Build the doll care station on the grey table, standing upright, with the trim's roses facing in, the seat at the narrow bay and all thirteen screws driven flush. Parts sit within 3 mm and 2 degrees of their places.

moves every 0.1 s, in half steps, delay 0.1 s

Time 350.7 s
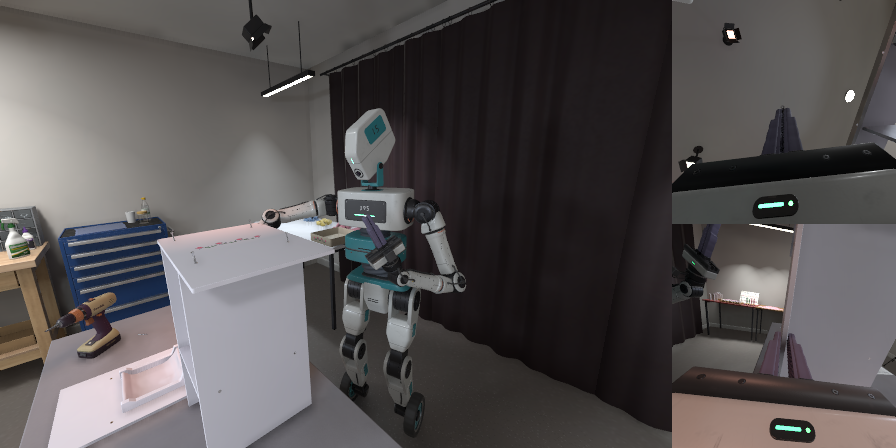C512 R426612487563499422422500437013e417566589 L521543474455413479417549474002e615625521

hold
hold
hold
hold
hold
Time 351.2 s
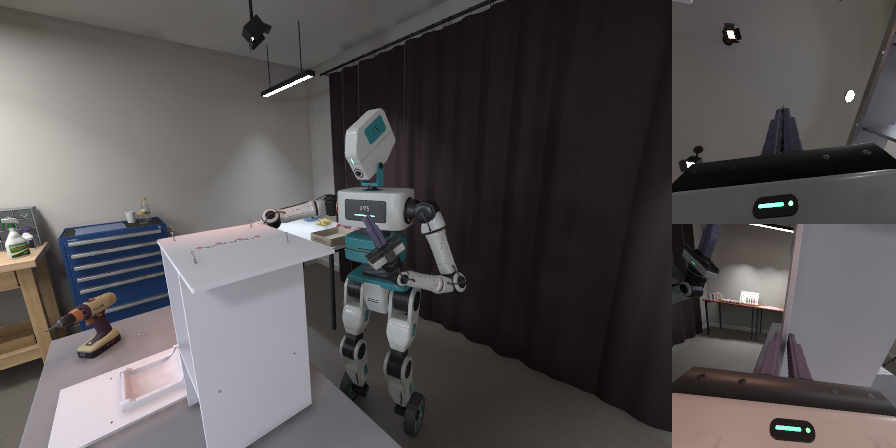C512 R426612487563499422422500437013e417566589 L521543474455413479417549474002e615625521

hold
hold
hold
L500500503497500500500
L498496512482498503500
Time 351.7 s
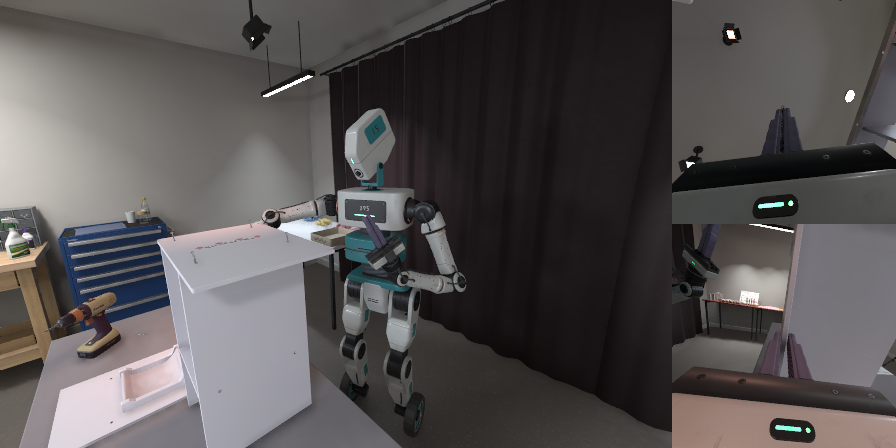C512 R426612487563499422422500437013e417566589 L521543474455413479417549474002e615625521

L496492523462494505500
L494490532448490506500
L494490539440490507500
L491490542434490507500
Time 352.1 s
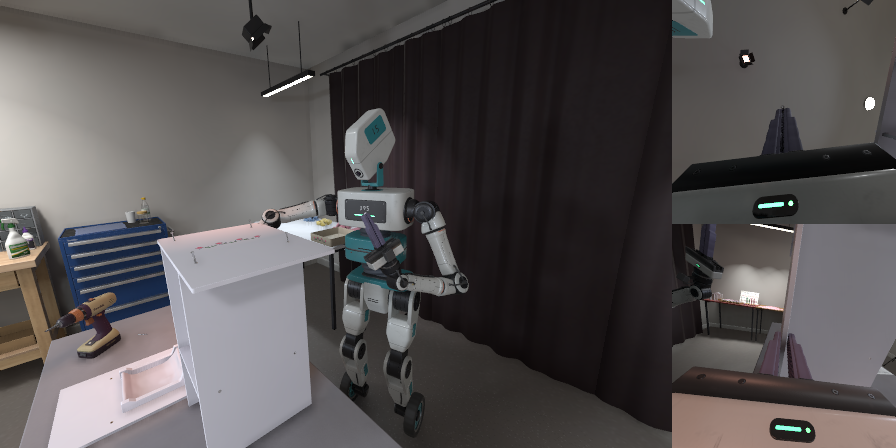C512 R426612487563499422422500437013e417566589 L520541479459409504417535457002e612621508

L488492539432490506500
L485494537434490507500
L483496536434488507500
L482498534434488507500
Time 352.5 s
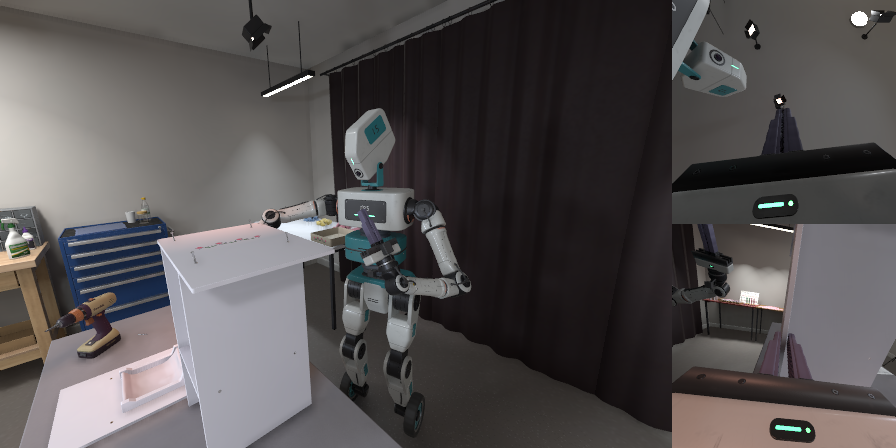C512 R426612487563499422422500437013e417566589 L518540487462417541419508442002e607615495

L480500530434490507500
L478500526434490507500
L472500524435488506500
L471502520435488506500
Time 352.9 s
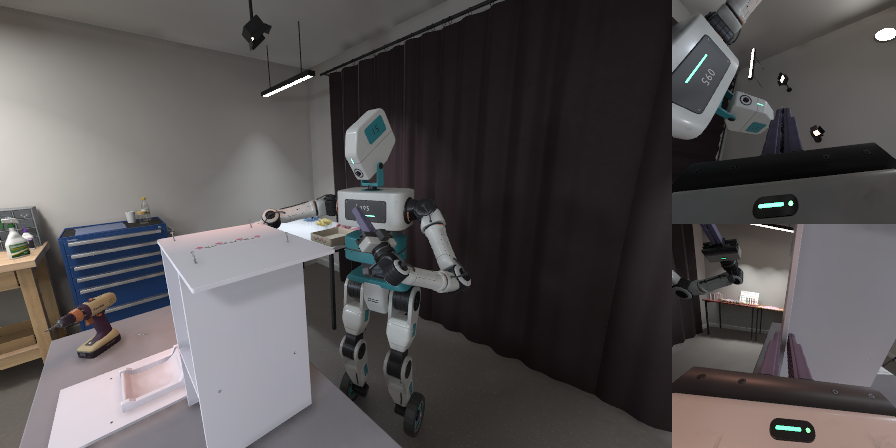C512 R426612487563499422422500437013e417566589 L513540494461449577426468441002e597599478

L469504516434488507500
L464504512434488507500e464434462
L461502509434488507500
L461502504434488507500
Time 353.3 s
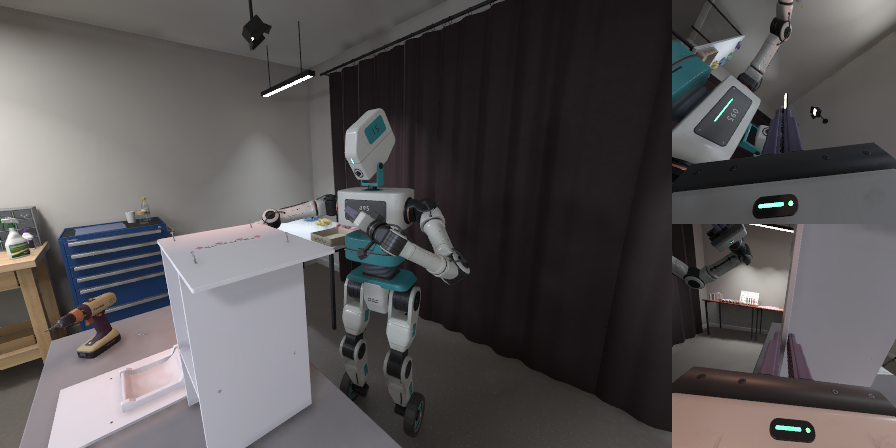C512 R426612487563499422422500437013e417566589 L507541497457484589432441456002e592588471

L457502498434488507500
L454502493435488509500
L451502490435488509500
L449500486434488507500
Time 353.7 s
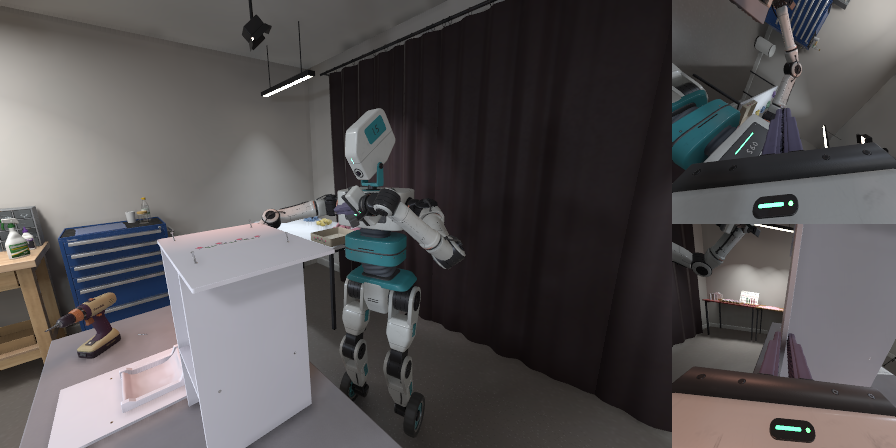C512 R426612487563499422422500437013e417566589 L496541497448530580440421490002e583567465

L447498482434488507500
L444498477434488507500
L442498472434488507500
L442494470435488509500
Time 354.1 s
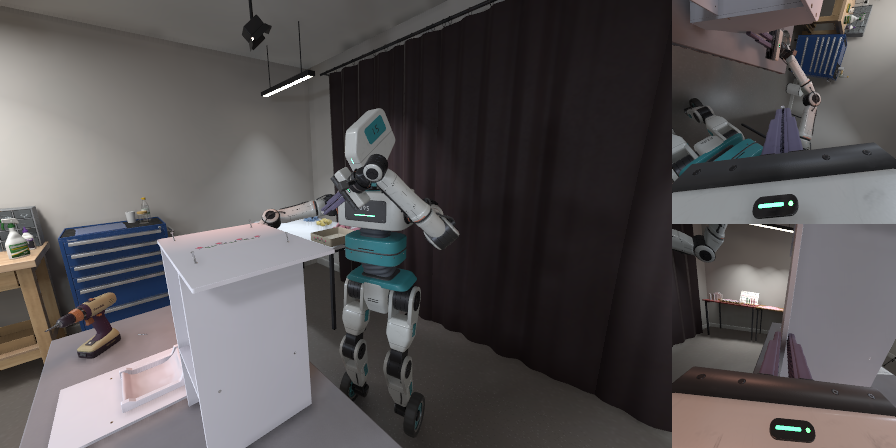C512 R426612487563499422422500437013e417566589 L485541493441558556443421522002e578554464

L442492467435488509500
L439490464434488510500
L437490463433490509500
L437488460434490507500
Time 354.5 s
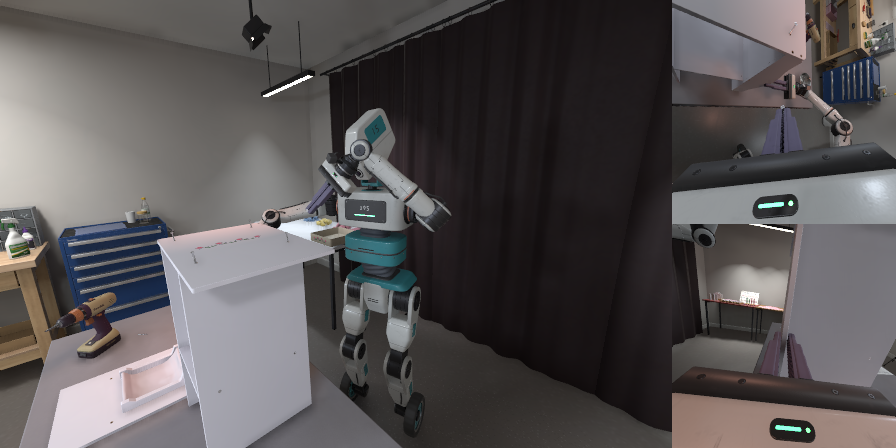C512 R426612487563499422422500437013e417566589 L472539486434573517444437553002e572541467

L435486459435488509500
L434484458434488510500
L435482456434490510500
L440482460438490508500
